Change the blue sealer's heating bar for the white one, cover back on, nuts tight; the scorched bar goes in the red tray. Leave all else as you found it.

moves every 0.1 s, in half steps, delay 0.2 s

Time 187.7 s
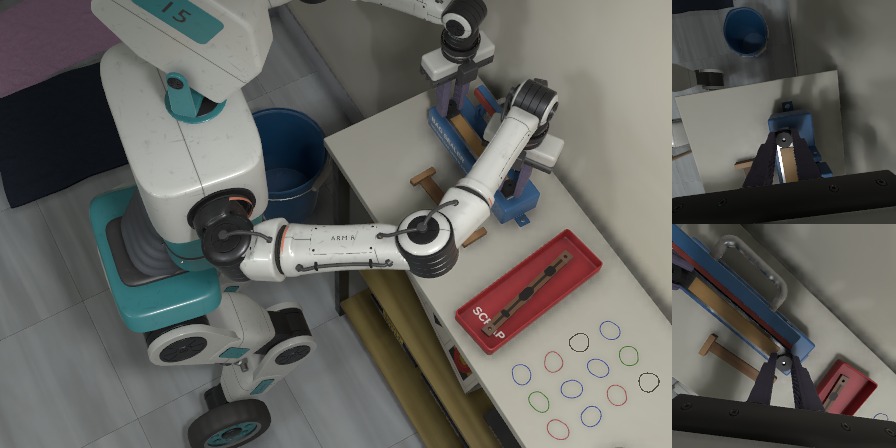C561 R569886481500600500588500452024e524826422 L544886527500600500589500546025e479830563

R500500500500502500512 L499500498500506500511
hold
hold
hold
hold
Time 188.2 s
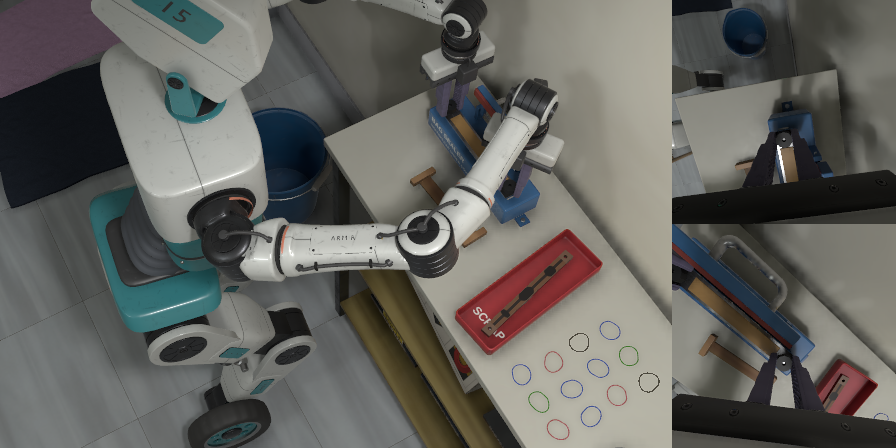C561 R569886481500600500588500452024e524826422 L544886527500600500589500545036e479830562

hold
hold
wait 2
R500490500 L501490502
R499476498 L500476500
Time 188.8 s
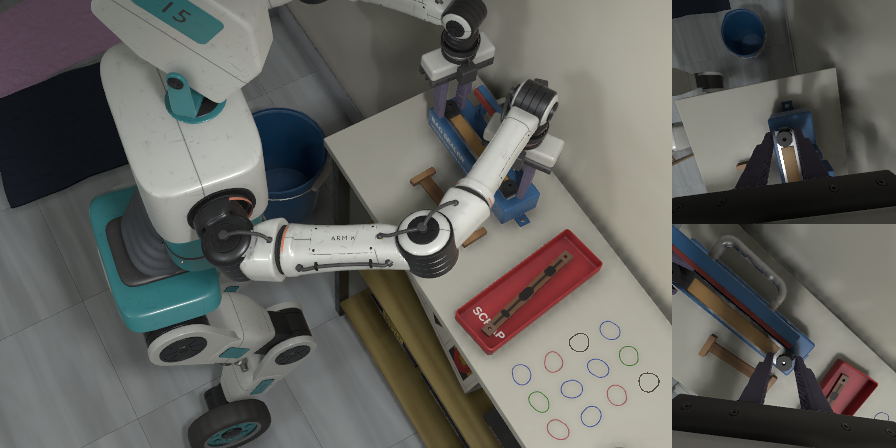C561 R569886481500600500587500451036e524826422 L544886527500600500590500544036e479830563

R497448499 L497448499
R497424499503500497500 L496424500502500495500
R488426492512500487500 L485426495504500483500
R478440481519502478500 L473440491506500472500
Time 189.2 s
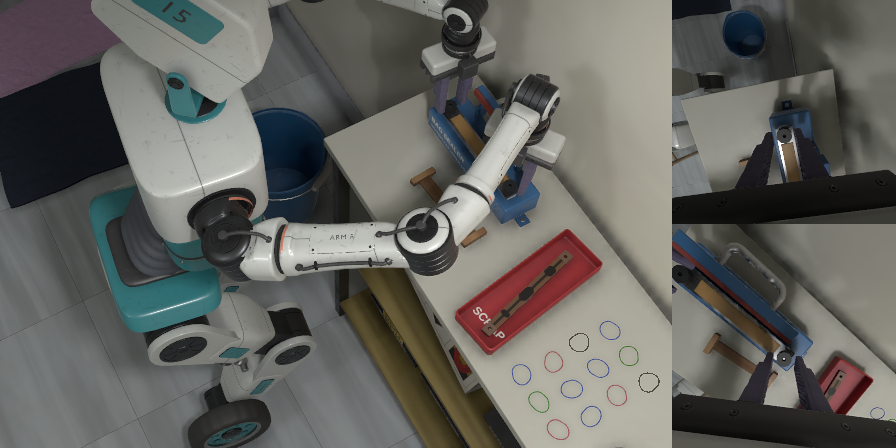C561 R569877481500600500587500451036e523821422 L544877527500600500590500544036e479825561

R472454477524502473500 L466454490508500465500
R468468474527500470500 L461470489508500460500e463470566
R466480473531498469500 L458482486509500458500
R466484474530498471500 L458486486509502462500
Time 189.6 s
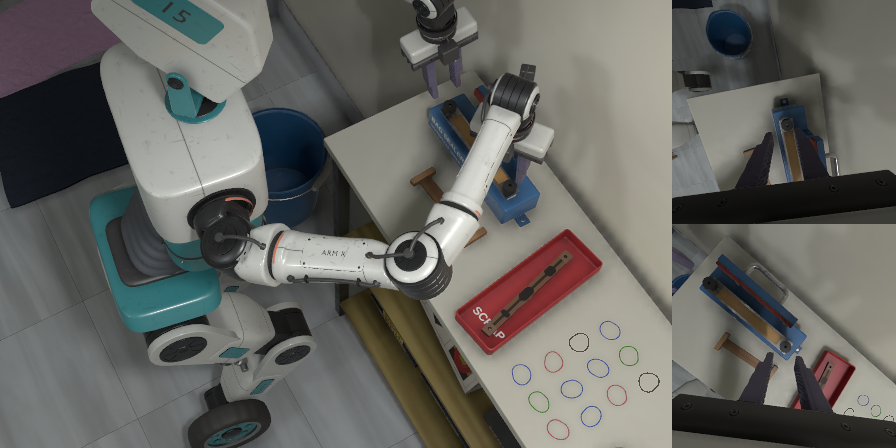C561 R564865477517597515586493450036e516820400 L538865525523597506587477543036e471818575

R474490482522500479500 L468490489506502472500
R484494491512500487500 L481496495504500483500
R492498497 L491498499
L497500499
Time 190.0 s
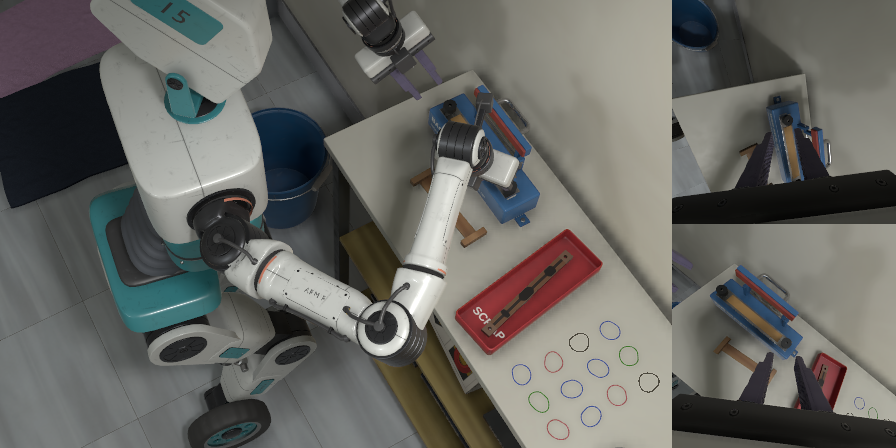C561 R558862472536587533584485448036e507826382 L531862522548587511578452541036e466815582

hold
hold
hold
hold
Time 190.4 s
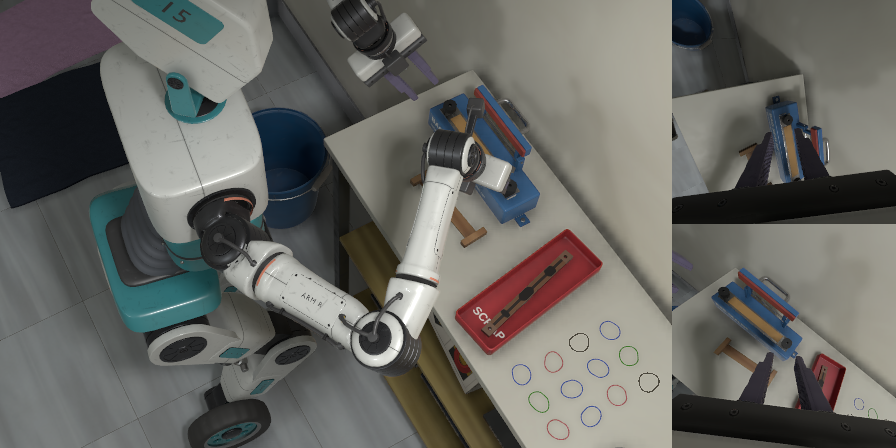C561 R558862472537587534584485448036e507826382 L530862522549587512577451540036e466815582

hold
hold
hold
hold
